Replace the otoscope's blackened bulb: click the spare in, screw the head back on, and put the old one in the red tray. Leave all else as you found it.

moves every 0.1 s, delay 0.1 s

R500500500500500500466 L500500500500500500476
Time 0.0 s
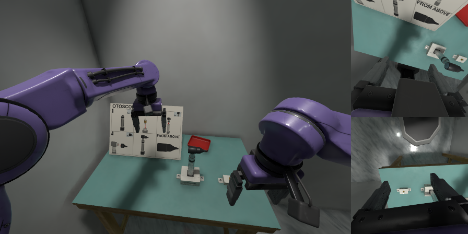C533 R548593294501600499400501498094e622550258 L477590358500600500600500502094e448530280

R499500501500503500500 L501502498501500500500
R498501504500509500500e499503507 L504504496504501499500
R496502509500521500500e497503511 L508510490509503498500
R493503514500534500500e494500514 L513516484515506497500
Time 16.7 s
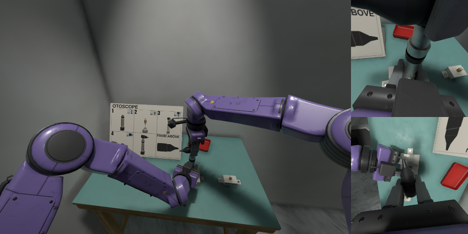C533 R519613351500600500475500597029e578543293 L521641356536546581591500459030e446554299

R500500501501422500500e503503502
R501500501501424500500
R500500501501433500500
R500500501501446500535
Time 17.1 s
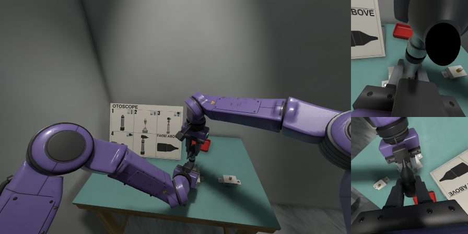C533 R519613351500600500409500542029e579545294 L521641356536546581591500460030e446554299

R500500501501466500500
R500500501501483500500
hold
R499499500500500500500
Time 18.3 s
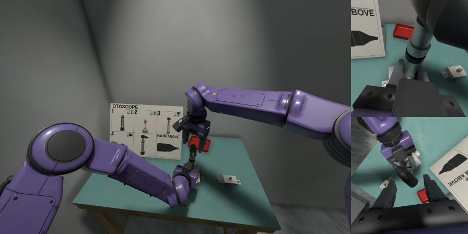C533 R519605352500600500430500571064e578541292 L521641356536545581591500460030e446554299

R500500500500578500500
R500500500499578501500
R500500500500578501500e494493495
R500500500500578501500
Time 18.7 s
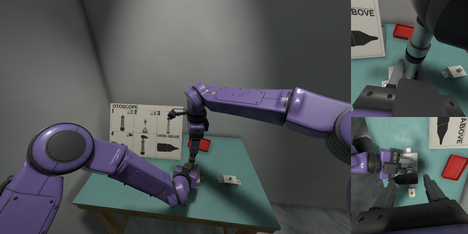C533 R519605351500600500512500599064e577539291 L521641356536545581591500460030e446554299

R500500500500578501500
R500500500499578501500
R500500500499578501500e491492494
R500500500499579500500
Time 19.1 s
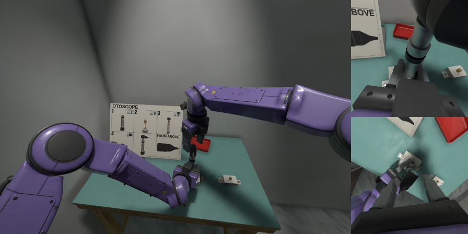C533 R519605351500600500585500553064e575537289 L521641356536545581591500460030e446554299

R500500500500579500500
R500499500500578500500
R500500500500578500500e487491492
R500500500499578501500
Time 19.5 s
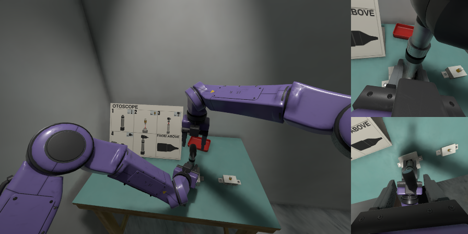C533 R519605351500600500594500467064e571534287 L521641356536545581591500460030e446554299

R500500500499578501500
R500500501499578501500e484490491
R500500500499578500500
R500500500500578500500
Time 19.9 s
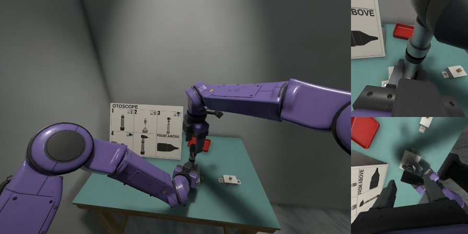C533 R519605351500600500533500406064e567531284 L521641356536546581591500460030e446554299

R500500500500578500500
R500501500500578500500
R500510500499578501500e477496492
R500519500499575501500e475498494
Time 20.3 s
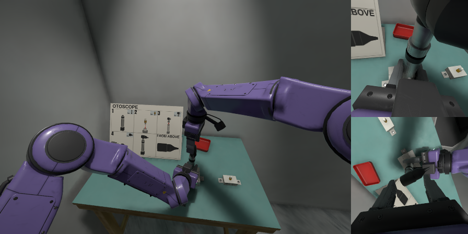C533 R519605351500600500447500415064e560528281 L521641356536545581591500460030e446554299

R500524500499567501500e471500495
R500522500499555500488e456501490
R501514501500535500500e460501489
R500506501501518500500
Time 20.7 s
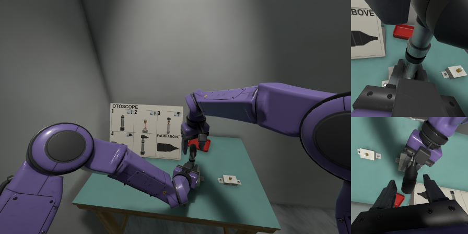C533 R519612351500600499402500478051e550528279 L521641356536546581591500460030e446554299

hold
R501500500500501500460
R501500500500500500460
R500500500500500500490
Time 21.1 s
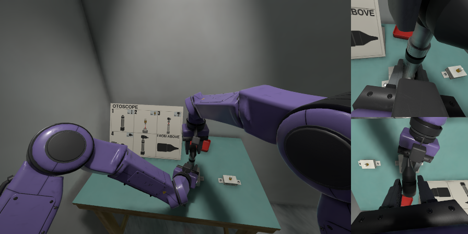C533 R519613352500600500400500494029e544528277 L521641356536546581592500460030e446554299

R500500500500500500490
R500500500500500500490
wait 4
R499501500500486500500e515500505
R499501500500471500500e529501511
R500501500500451500500
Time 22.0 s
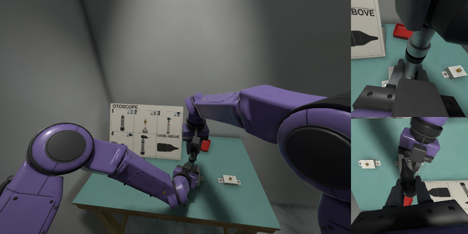C533 R519613352500600500400500491029e545528277 L521641356536545581591500460030e446554299

R500501500500437500500e538505515
R500501500500427500500e540508517
R500500500500423500500
R500500501500422500500
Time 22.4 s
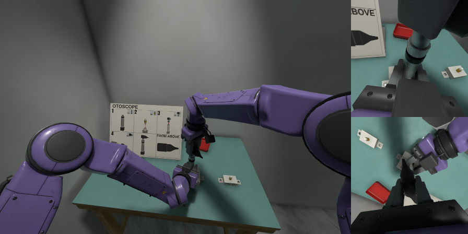C533 R519613351500600500425501434029e556529282 L521641356536545581592499460030e445554299

R500500500500422500500
R500500500501422500500
R500500500501422500500
R500500500501422500500e515509507
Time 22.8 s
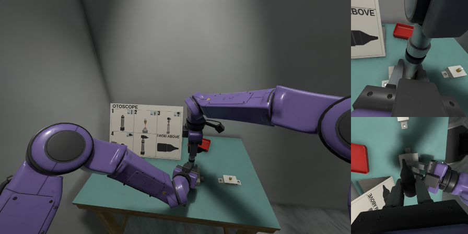C533 R519613351500600500505500400029e566533286 L521641356536545581591499460030e445554299

R500500500501422500500
R500500500501422500500
R500500500501422500500
R500500501501422500500
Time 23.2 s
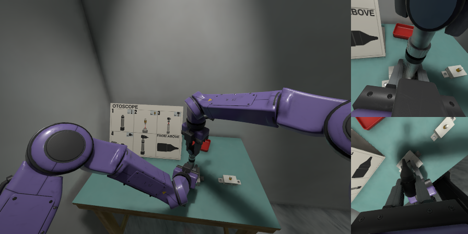C533 R519613351500600500581500441029e571536289 L521641356536545581591500459030e445554299

R500500501501422500500e509508506
R500500500501422500500
R500500500501422500500
R500500500501422500500
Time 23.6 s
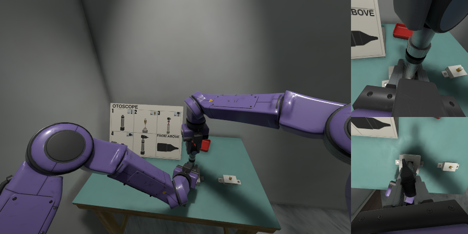C533 R519613352500600500597500526029e574538291 L521641356536546581591500459030e446554299

R500500501501422500500
R500500501500422500500e507507504
R500500501500422500500
R500500500501423500500
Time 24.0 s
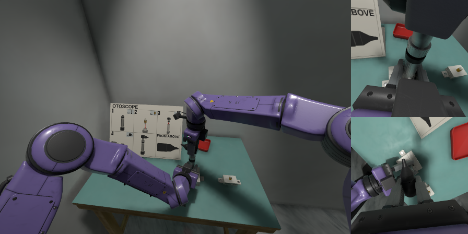C533 R519613351500600500540500591029e577541292 L521641356536546581591501460030e446554299

R500500500501423500500
R501500500501422500500e505504502
R500500500501422500500
R500500501501422500500
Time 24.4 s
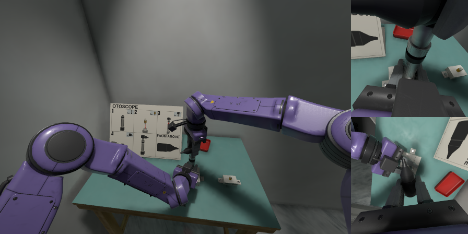C533 R519613351500600500455500589029e578543293 L521641356536546581591500460030e446554299

R500500501501424500500
R500500501501433500500
R500500501501446500535
R500500501501466500500
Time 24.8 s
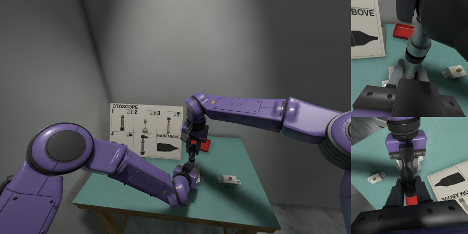C533 R519613351500600500403500524029e580545294 L521641356536546581591500460030e446554299

R500500501501482500500
hold
R500499500500500500500
R500491500500513500500
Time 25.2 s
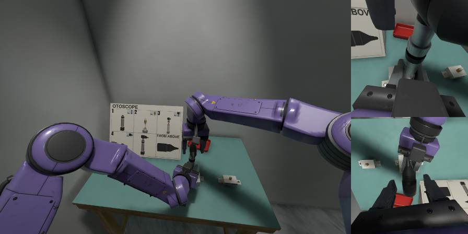C533 R519613352500600500400500493064e580546294 L521641356536546581591500460030e446554299

R500483500500527500500
R500477500500546500500e494487492
R500477499499561500500e492486491
R499484499499571501500e493488492
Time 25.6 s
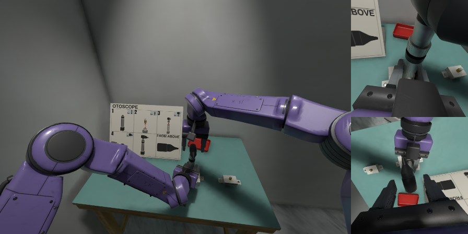C533 R519609352500600501402500518064e580544293 L521641356536546581591500460030e446554299

R500491500499576501500
R500497501500577501500
R500499500500578501500
R500500500500578500500
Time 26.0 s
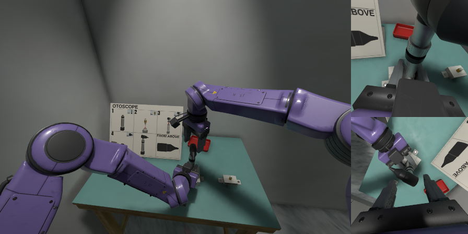C533 R519604352500600500448500585064e578540291 L521641356536546581591500460030e446554299

R500500500499578501500e494493496
R500500500499578501500
R500502500500577501500
R500510500500577500500
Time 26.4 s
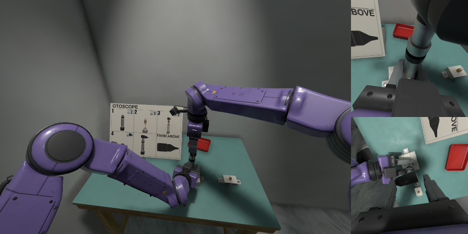C533 R519605352500600500534500594064e576538290 L521641356536546581591500460030e446554299

R500519500500575500500e493498499
R500524500499567500500e493499501
R500522500500555501488
R500515500500535501500
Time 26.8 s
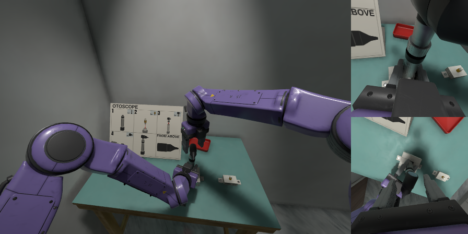C533 R519609352500600500593500537064e574537290 L521641356536546581591500460030e446554299

R500507500500518500500
hold
R500500500500502500460
R500500500500500500460
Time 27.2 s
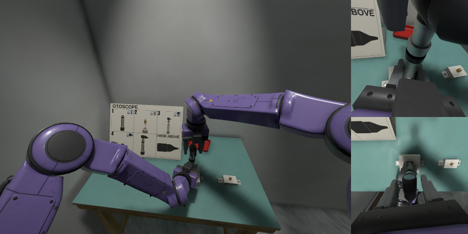C533 R519613351500600500600500507052e573538290 L521641356536546581591500460030e446554299

R500500500500500500490
R500500500500500500490
R500500500500500500490
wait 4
R500500500500487500500
R500500500500473500500
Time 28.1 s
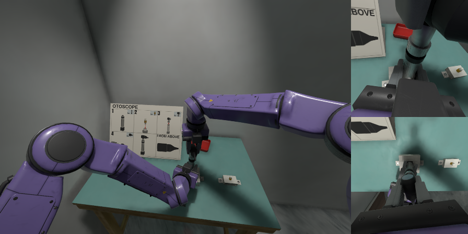C533 R519613351500600500600500506029e573538290 L521641356536546581592500460030e446554299

R500500500501455500500
R500500500501443500500
R500500500501435500500
R500500501501431500500e505506503
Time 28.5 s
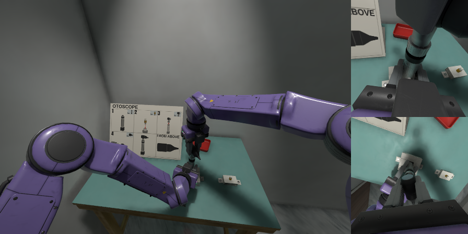C533 R519613351500600500589500546029e575539291 L521641356536545581592500460030e446554299

R500499501501430500500
R500499501501431499500
R499499500501439499500
R500499500501451500500
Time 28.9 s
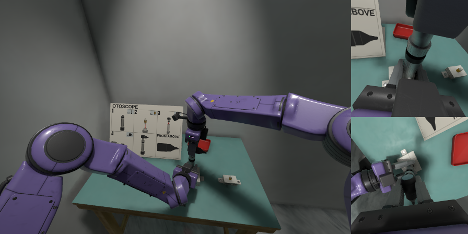C533 R519613351500600500530500595029e577541292 L521641356536545581592500460030e445554299

R500497500501469500500
R500495500
hold
hold
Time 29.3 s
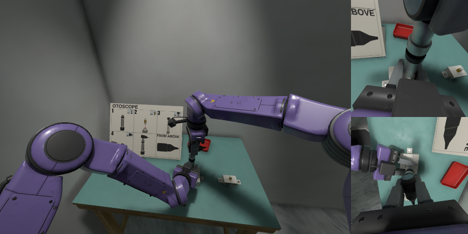C533 R519612351500600501486499599029e578542292 L521641356536546581592500460030e445554299

hold
hold
R500494500
R500488500
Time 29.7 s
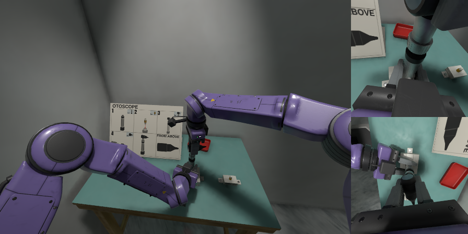C533 R519612352500600500485500599029e578542292 L521641356536546581591500460030e445554299

R500479500
R501473498
R507473494
R516479487500502500500
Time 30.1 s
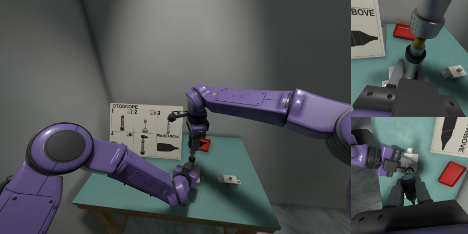C533 R519605351500600500485500599029e578540291 L521641356536546581591500460030e446554299

R530490477500504500500
R541503469499506500500e541491474
R545519466499507500500
R543534467499508500500
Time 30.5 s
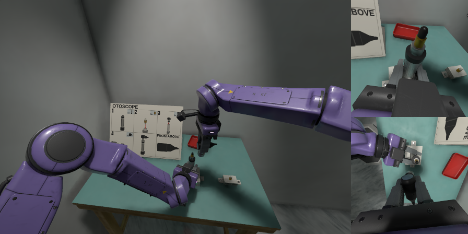C533 R529602344500600501490499599029e586537285 L521641356536546581591500460030e446554299

R538546470499509500500
R535553473499509500500
R532556474499508500500
R530557476500508500500
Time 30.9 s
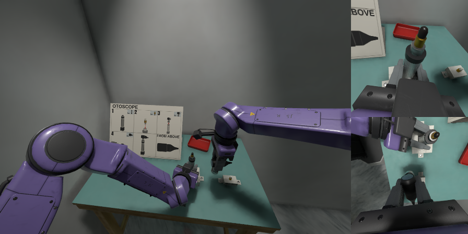C533 R542617334500600500500500600029e600540278 L521641356536546581591500460030e446554299

R525559480500506500500
R518560485500505500500
R510555491
R504547495
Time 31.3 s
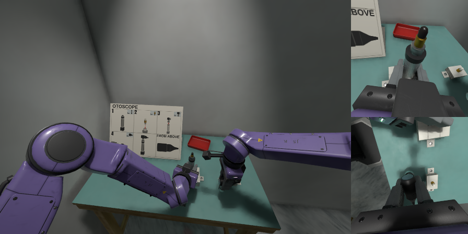C533 R550637328500600500507500600029e608547277 L521641356536546581591500460030e445554299

R501535498
R501524499
R500515500
R500510500
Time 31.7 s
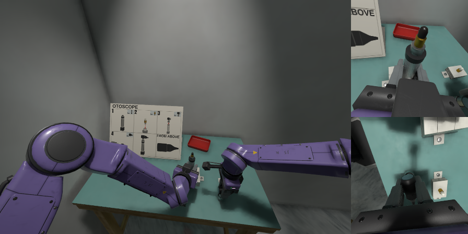C533 R551648327500600500507500600029e608551281 L521641356536546581591500460030e446554299

hold
hold
hold
R500500500
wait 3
R500500500500500500521
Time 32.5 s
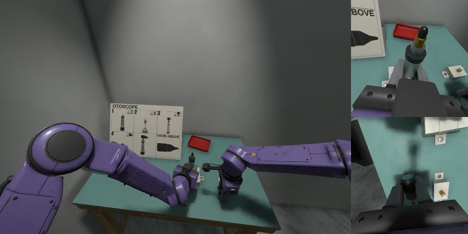C533 R551650327500600500507500600029e608552282 L521641356536546581591500460030e446554299

hold
hold
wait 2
R500496500
R500491500
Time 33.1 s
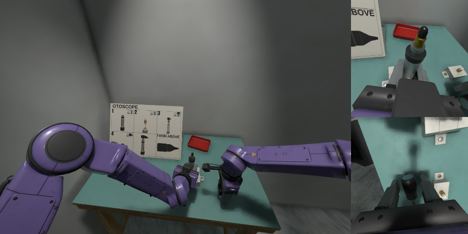C533 R551650327500600500507500600050e608552282 L521641356536546581591500460030e446554299

R500479500
R500466500500500500480
R496452503
R491442507
